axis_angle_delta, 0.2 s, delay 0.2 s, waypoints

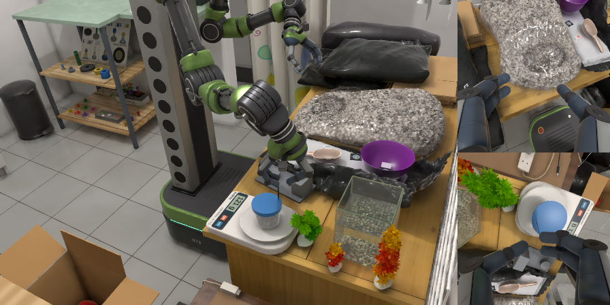R 566 -521 842, -11 -3 -99, -94 -33 11, 15, tips 0 -16 129, 12 16 130, -12 16 130. L 392 139 851, 61 -28 -74, -43 -90 0, 75, tips 0 47 146, 12 -45 147, -12 -45 147. Base. Camera 880 -1224 1504, -44 68 -58, 87 48 -10

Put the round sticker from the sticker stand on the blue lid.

right position: 0.1 -0.6 -0.1; rotation: -0.91 0.42 -0.07 0.6; gripper: 1.6; thumb: 0.0 -0.2 0.0; index: 0.0 0.0 0.1; middle: 0.0 0.1 0.1
left position: 0.0 0.1 0.0; rotation: -0.13 0.55 -0.82 0.2; gripper: 7.5; thumb: 0.0 -0.1 0.0; index: 0.0 0.0 0.0; middle: 0.0 0.0 0.0
base: 0.0 0.0 0.0
